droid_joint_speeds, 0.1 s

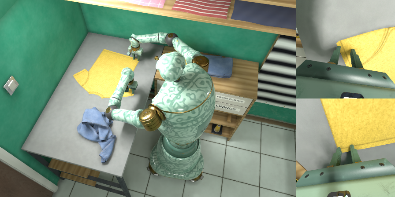R joints 96 25 -104 53 -110 87 -106, 643 -242 15, 1 1 -100, 95 31 1, 28. L joints 68 14 -70 96 104 -127 46, 465 27 14, 0 -1 -100, 95 31 0, 32. Torso joints 257. Base. Camera -314 700 1501, 36 -40 -84, -77 -64 -2

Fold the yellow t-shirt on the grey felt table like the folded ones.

[-0.04, -0.04, 0.01, -0.08, 0.01, -0.03, -0.03, 0.75, 0.00, 0.01, 0.01, 0.00, 0.00, 0.00, -0.01, 0.71, -0.001, 0.000, 0.000, 0.00]
